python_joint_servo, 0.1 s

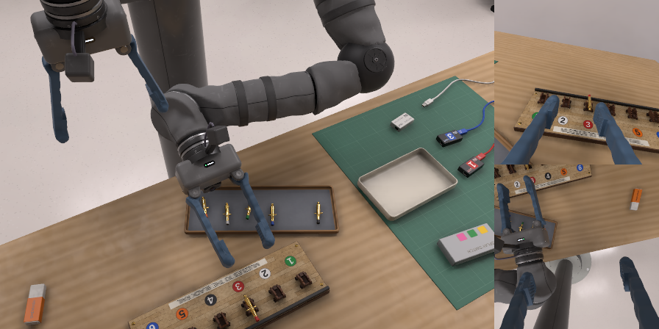R joints 94 38 -79 123 -123 123 -145, 400 -115 249, 0 0 -100, 16 -99 0, 124. L joints 49 17 -91 108 27 -132 -36, 551 38 70, 91 22 -34, 24 -97 0, 53. Camera 880 -40 697, -61 15 -78, 25 97 -1
right.servo_j([1.634, 0.656, -1.387, 2.145, -2.149, 2.143, -2.539])
right.gripper.move(0.124)
left.servo_j([0.852, 0.288, -1.594, 1.878, 0.477, -2.297, -0.630])
left.gripper.move(0.053)

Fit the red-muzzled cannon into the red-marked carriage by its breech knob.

left.servo_j([0.847, 0.318, -1.598, 1.927, 0.491, -2.329, -0.612])
left.gripper.move(0.093)
